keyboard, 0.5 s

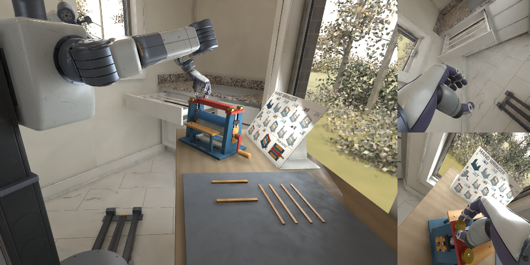R 21 201 1082, 1 100 0, 100 -1 6, 17, tips 16 30 124, 22 63 125, 5 60 125, -10 43 56, -22 42 51. L -571 37 1176, 0 100 0, -28 0 -96, 42, tips 15 -18 125, 21 -75 125, 4 -76 125, -12 -76 122, -27 -78 109. Base. Camera 1258, 2 35 94, 100 -4 0

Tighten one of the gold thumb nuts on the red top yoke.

R> z13 thumb -10 -37 11 index 1 23 5 middle 0 20 4 ring 0 -1 2 little 0 -1 2
